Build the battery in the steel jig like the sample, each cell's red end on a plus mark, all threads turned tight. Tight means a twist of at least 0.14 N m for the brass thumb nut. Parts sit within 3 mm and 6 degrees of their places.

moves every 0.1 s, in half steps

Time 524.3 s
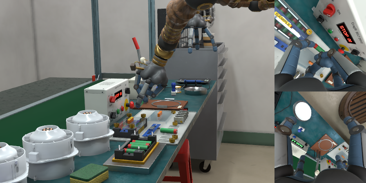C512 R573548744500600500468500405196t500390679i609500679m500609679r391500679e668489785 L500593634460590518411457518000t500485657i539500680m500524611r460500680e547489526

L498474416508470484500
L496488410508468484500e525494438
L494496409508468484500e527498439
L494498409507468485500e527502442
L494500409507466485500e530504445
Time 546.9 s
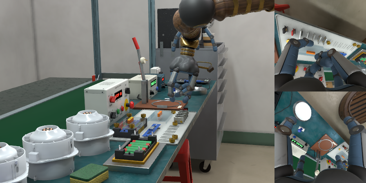C512 R573548744500600500468500405196t500390679i609500679m500609679r391500679e668489785 L541591634480597487576507435000t500486660i544500679m500524612r455500679e544503539

L543498596510474506500e492532592
L543498596512474507500t500496495e497534591
L545500594512474507500e501528593
L540516587511474505500t500496495e507532587
L530538573511476505500e513544570
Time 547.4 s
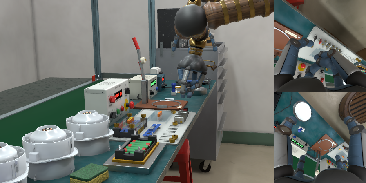C512 R573548744500600500468500405196t500390679i609500679m500609679r391500679e668489785 L552594661477597490589517458000t500485656i544500679m500524612r455500679e544511565

L517550548511480505500e514546545
L506550520508486503500t500498499e512538519
L499538502505494503500t500499500
L498518496503498502500t500499500
L499504497t500499501
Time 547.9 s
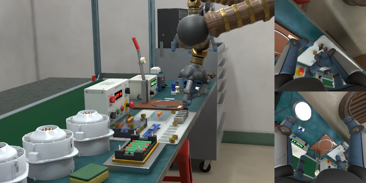C512 R573548744500600500468500405196t500390679i609500679m500609679r391500679e668489785 L553603666476597492592521468000t500486658i544500679m500525611r455500679e546520571

hold
hold
hold
Lt500496495
hold
Lt500496495
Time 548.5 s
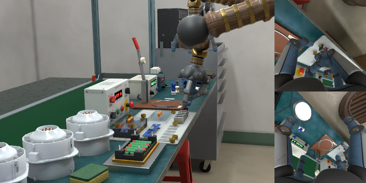C512 R573548744500600500468500405196t500390679i609500679m500609679r391500679e668489785 L553604666476597492592521467000t500486658i544500679m500524612r455500679e546520571

L502498494t500497496
hold
Lt500498499
hold
Lt500499501
Li493500501r507500501
Lt500499500
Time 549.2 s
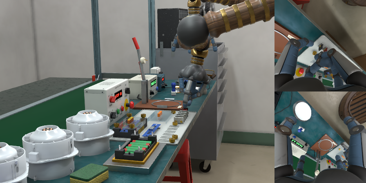C512 R573548744500600500468500405196t500390679i609500679m500609679r391500679e668489785 L553604665476597492592521467000t500486659i543500679m500525611r456500679e546520570

Li493500501r507500501
Li493500501r507500501
Lt500496495i493500501r507500501
Li493500501r507500501
Lt500496495i493500501r507500501
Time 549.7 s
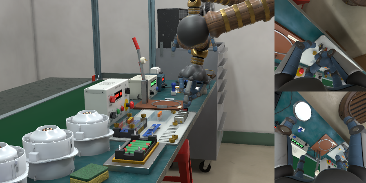C512 R573548744500600500468500405196t500390679i609500679m500609679r391500679e668489785 L553604665476597492592521467000t500486658i533500682m500524612r467500681e546520570

Li493500500r507500500
Li492500500r507500500
Li491500499r509500499
Lt500498500i490500498r510500498
Lt500498499i491500497r510500497
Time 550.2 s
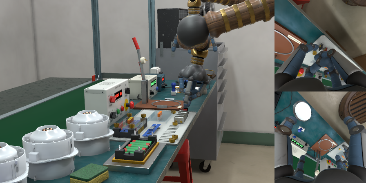C512 R573548744500600500468500405196t500390679i609500679m500609679r391500679e668489785 L553604665476597492592521467000t500485657i522500682m500524612r477500682e546520570

Lt500496495
L499500497t500496495
L497506493t500496495
L495510492500498500500t500497496
L497512493
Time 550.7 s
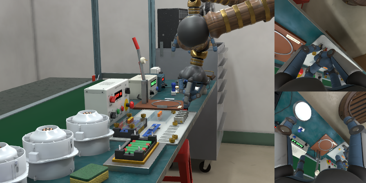C512 R573548744500600500468500405196t500390679i609500679m500609679r391500679e668489785 L552605665476597492592521468000t500484655i515500679m500524612r485500679e546521570

L498512496
L500510500
L503508502t500498499
L503506502
L502504501t500498500
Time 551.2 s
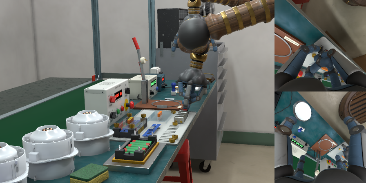C512 R573548744500600500468500405196t500390679i609500679m500609679r391500679e668489785 L552608665476597492593520468000t500484654i515500679m500524612r485500679e547522570

Lt500499500
Lt500499500
Lt500499500
Lt500498499
Lt500496495i494500499r505500499
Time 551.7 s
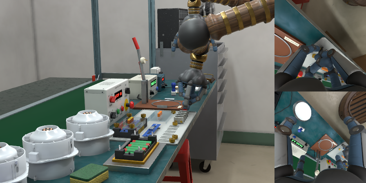C512 R573548744500600500468500405196t500390679i609500679m500609679r391500679e668489785 L552608665476597492593521468000t500486657i515500679m500524612r485500679e547523570

hold
Li496500500r504500500
Lt500497496i498500500
Li497500500r504500500
Lt500498498i496500499r505500500
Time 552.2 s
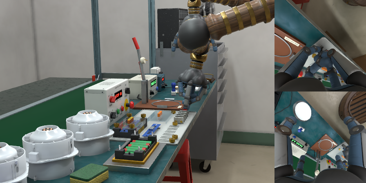C512 R573548744500600500468500405196t500390679i609500679m500609679r391500679e668489785 L552608665476597492593521468000t500484653i511500680m500524612r489500680e547523570

Li495500499r506501499
Li494500497r507501497
Li493500496r505501497
Lt500498500i496499497r500500499
hold
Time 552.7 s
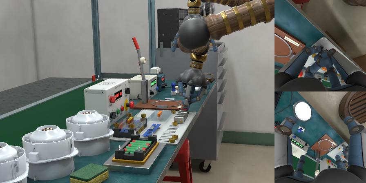C512 R573548744500600500468500405196t500390679i609500679m500609679r391500679e668489785 L552608665476597492593521468000t500484654i510500680m500525612r489500681e547523570

hold
L503488499t500499500i500500499r503500497
L504474498t500498499r503500497e494482501
L507454497501504498500t500497496i500501499
L507442497499506497500r505500496
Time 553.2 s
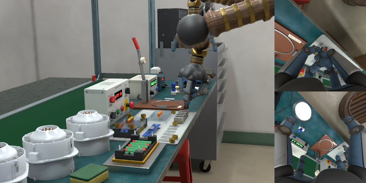C512 R573548744500600500468500405196t500390679i609500679m500609679r391500679e668489785 L553601665476597493592520466000t500485655i511500679m500524612r489500679e546519570

L504450493499508497500t500496495i497501499r506500497
L501464491499508497500t500497496i496501499r507500497
L502482494
L501494498500502500500
hold
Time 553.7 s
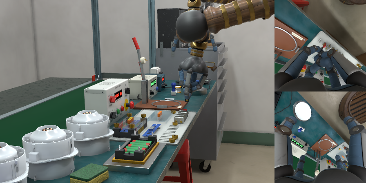C512 R573548744500600500468500405196t500390679i609500679m500609679r391500679e668489785 L553595664477597493591518462000t500484653i512501680m500524612r490500679e545516568

hold
L501488491500504500500
L498474480499508497500e493476481
L491460459499516494500
L481456436499524494500
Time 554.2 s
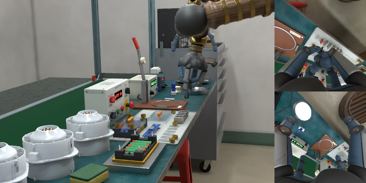C512 R573548744500600500468500405196t500390679i609500679m500609679r391500679e668489785 L552588658479598495587516453000t500484653i512501680m500525611r491500679e544511563

L474470417500528493500
L467486406500530493500e506478390
L465494402500530493500e513478390
L465498402500530493500e520480390
L465500402500530493500
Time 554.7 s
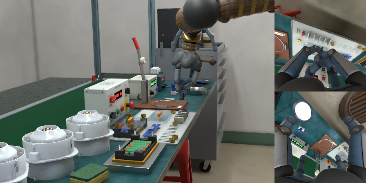C512 R573548744500600500468500405196t500390679i609500679m500609679r391500679e668489785 L543586632485599501570511430000t500484653i512501680m500524612r491500679e546505532

L465498402500530493500
L465498402500532493500e537480400
L465500402500532496500e542480404
L464500404500530496500e545484410
L464498404502530494500e548484417
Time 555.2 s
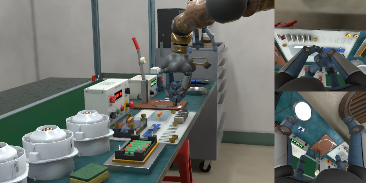C512 R573548744500600500468500405196t500390679i609500679m500609679r391500679e668489785 L534586608490599505549509413000t500484653i512501680m500524612r491500679e558500503

L464498404503530495500e550488425
L465500402502530497500e551490430
L465500402502530497500e551486435
L465498402504532498500e551490442
L465498405504532498500e549498448
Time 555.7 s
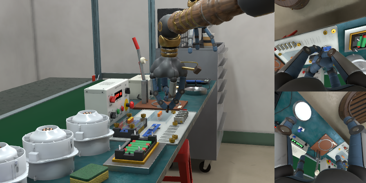C512 R573548744500600500468500405196t500390679i609500679m500609679r391500679e668489785 L523586578497599511519511402000t500484653i512501680m500525612r491500679e574496483

L465498405504530498500e543498458
L465500405504530498500e540498464
L465498405504532498500e536502469
L465498405506532499500e533504474
L465502405504530500500e527504479
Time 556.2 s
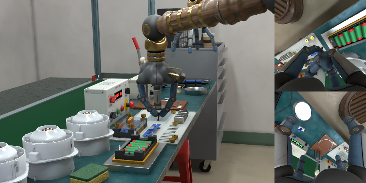C512 R573548744500600500468500405196t500390679i609500679m500609679r391500679e668489785 L513586552503599517490517402000t500484653i512501680m500524612r491500679e586496472

L468516411504530500500e520516487
L473534426506530499500e509528496
L484546454504524500500e500532504
L495550482503516502500e495532508
L501534498
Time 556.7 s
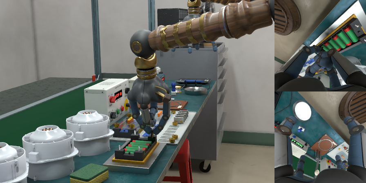C512 R572548744500600500468500405196t500390679i609500679m500609679r391500679e668489785 L508597538508598520469522408000t500484653i512501680m500525612r491500679e589503470

L503516502
hold
L503500502
hold
hold
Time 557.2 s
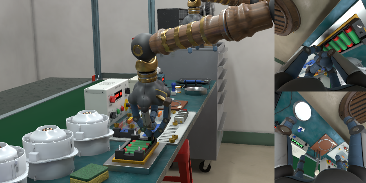C512 R572548744500600500468500405196t500390679i609500679m500609679r391500679e668489785 L508598538507598520469521407000t500484653i512501680m500524612r491500679e589505470

hold
hold
hold
L502498501
L502498504
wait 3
L502500501499498494500
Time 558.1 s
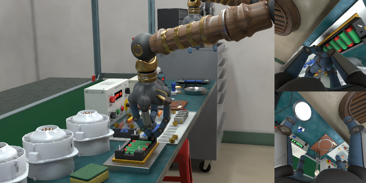C512 R573548744500600500468500405196t500390679i609500679m500609679r391500679e668489785 L508598539507598520469521407000t500484653i512501680m500524612r491500679e589505471

L502502501498496492500
L502508501
L502512501
L504510500
L504508500
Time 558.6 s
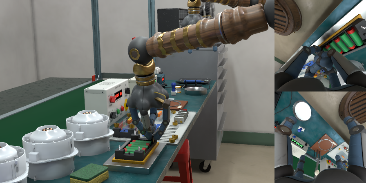C512 R572548744500600500468500405196t500390679i609500679m500609679r391500679e668489785 L508601539511598519471522407000t500484653i512501680m500525612r491500679e587506472

L503506499
L501504498
hold
hold
Li497499499r500500501
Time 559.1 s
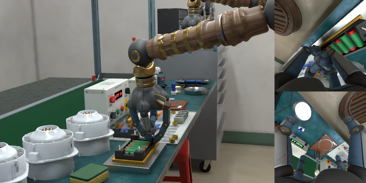C512 R573548744500600500468500405196t500390679i609500679m500609679r391500679e668489785 L508602539510598519471522407000t500484653i512501680m500524612r491500679e587507472

L502498501i496498498r499500501
L502496501t500498499i494497497
L502488501i492497495r499499500
L502480501r501499499
L503480499t500498499i493500495r503500497
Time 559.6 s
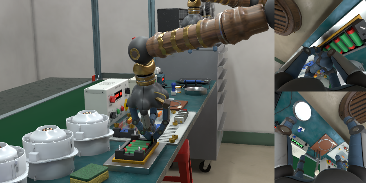C512 R572548744500600500468500405196t500390679i609500679m500609679r391500679e668489785 L508601539510598519471521407000t500484653i509498678m500524612r487499680e587506472

L503486499
L502492501
hold
hold
hold
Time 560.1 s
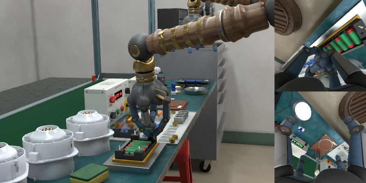C512 R573548744500600500468500405196t500390679i609500679m500609679r391500679e668489785 L508598539510598519471521407000t500485655i507498677m500524612r487500680e588505472

L502498504486494503500e482478510
L503498507474488507500
L504496509470488510500
L504498509471490508500
L502498504482494503500
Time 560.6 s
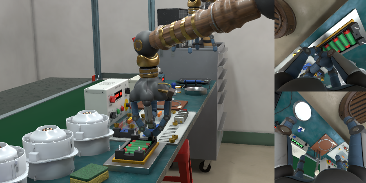C512 R573548744500600500468500405196t500390679i609500679m500609679r391500679e668489785 L508598540505600502478503402000t500484654i507498677m500524612r487500680e582498475

L502500501494498501500
L501506498
L503512499500500500500
L504512500e494502506
L504510500
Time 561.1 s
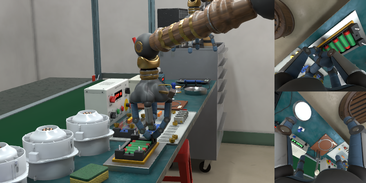C512 R573548744500600500468500405196t500390679i609500679m500609679r391500679e668489785 L508600540504600497480497402000t500484654i507498676m500524612r486500680e580498476

L503506499t500499501i504503504r507500499
L503504499i504504504r507501499
Lt500498499i504504503
L502502501t500497495i502502501r508501497
Lt500498496i499500499r507500496
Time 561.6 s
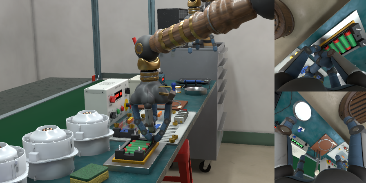C512 R573548744500600500468500405196t500390679i609500679m500609679r391500679e668489785 L508602540504600497480497402000t500485656i513502681m500524611r491500680e580498477

Li495497497r504499497
L503496499
L503486499
L502478501
L502480501
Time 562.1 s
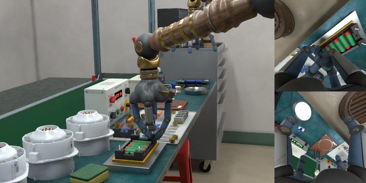C512 R572548744500600500468500405196t500390679i609500679m500609679r391500679e668489785 L508600540504600497480497402000t500484653i513501681m500524612r492499678e580497476

L503486499
hold
hold
L500498500
hold
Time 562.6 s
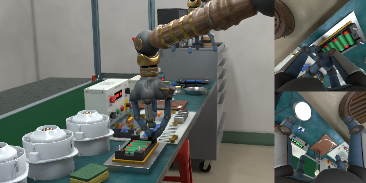C512 R573548744500600500468500405196t500390679i609500679m500609679r391500679e668489785 L508598540504600497480497402000t500484653i513500681m500525612r492499678e581496476

L501498498503500499500
L500498496511504498500
L499500494521510497500
L499500494525512494500
L500500493525510494500
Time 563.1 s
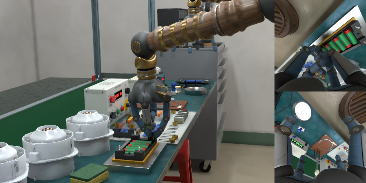C512 R573548744500600500468500405196t500390679i609500679m500609679r391500679e668489785 L508598539507599509474511404000t500485654i513500681m500525612r492499678e585501473

L499502497517506496500
hold
L503506502e491500506
L504512500
L503512499
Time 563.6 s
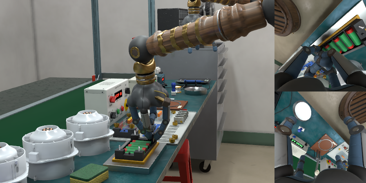C512 R573548744500600500468500405196t500390679i609500679m500609679r391500679e668489785 L508601539509598516472518406000t500484653i513500681m500525612r492499678e586504473

L503508499
L503504499
hold
hold
L502498501
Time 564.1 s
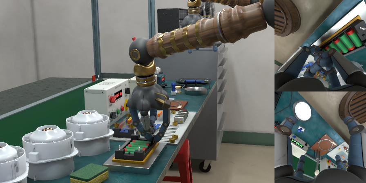C512 R573548744500600500468500405196t500390679i609500679m500609679r391500679e668489785 L508602539509598516472518406000t500485653i513500681m500525612r492499678e586505473

hold
hold
Lt500496496i507500500r493500501
Li507499501
Lt500497497i507499501r493500501
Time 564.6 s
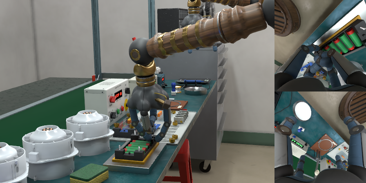C512 R573548744500600500468500405196t500390679i609500679m500609679r391500679e668489785 L508602539509598516472518406000t500484652i518500681m500524612r487499679e586505473

Li500500498
Li497500498r499500500
Lt500498499i496500499
Li497500500r501500500
Lt500498500
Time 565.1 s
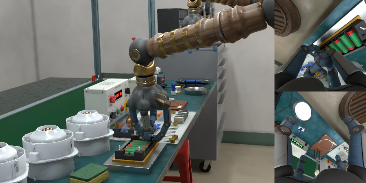C512 R573548744500600500468500405196t500390679i609500679m500609679r391500679e668489785 L507602539509598516472518406000t500484653i515500679m500525612r486499679e586505473

Lt500498500
Lt500498500
Lt500499501
hold
L501496498t500498499
L501486498t500496495
L502470501500498500500r500501500
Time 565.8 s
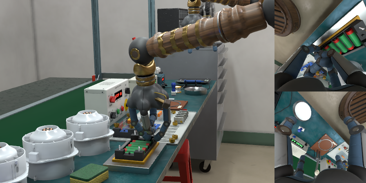C512 R572548744500600500468500405196t500390679i609500679m500609679r391500679e668489785 L507601538509598516472518406000t500486657i515500679m500524612r486499679e586504473

L507452519497490498500t500496495
L517442541494482498500t500497496e484462506
L524458570491474499500r499500500e473464516
L533484590491468499500e463486529
L537498599492468497500e460498534
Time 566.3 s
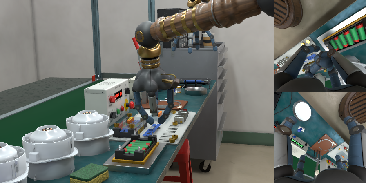C512 R573548744500600500468500405196t500390679i609500679m500609679r391500679e668489785 L511591550507599512488513402000t500484653i515500679m500524612r486500679e582497475

L535498598492468497500t500498499e452494543
L535498598491466499500e452500546
L538498597493466500500t500498500e452504550
L538500597493466500500t500499500e448502557
L536500596493466500500t500499500e445504565
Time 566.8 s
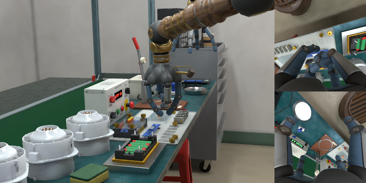C512 R573548744500600500468500405196t500390679i609500679m500609679r391500679e668489785 L522591580505600506524504403000t500484655i515500679m500524612r485500679e569496488

L535498598492466502500t500499501e445510572
L535496598493466503500t500498499e446508577
L536498596493466503500t500496496e449508581
L536498596493466503500t500496495e451514589
L536498596493468503500t500496495e455516590
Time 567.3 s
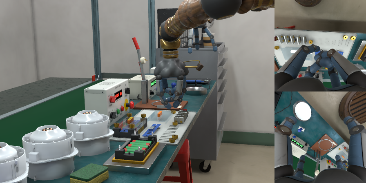C512 R573548744500600500468500405196t500390679i609500679m500609679r391500679e668489785 L530591605502600499551499414000t500485656i515500679m500524612r485500679e554498509

L536500596495468504500t500497496e458510596
L535498598495466504500e462510601
L535498598495466504500e467512605
L536500596494466506500e473516606
L536500596494466506500e479514612
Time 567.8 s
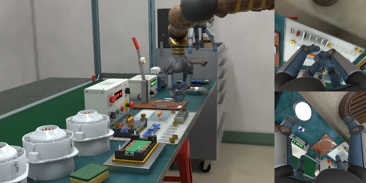C512 R573548744500600500468500405196t500390679i609500679m500609679r391500679e668489785 L539591632499600493576496435000t500484653i515500679m500524612r485500679e544500538

L536500593496466507500t500498499e486514612
L535506591496468507500e493516609
L529526578496470507500t500498500e500528597
L522546559497472505500t500499500e506536577
L514550530500480504500t500499501e507532545
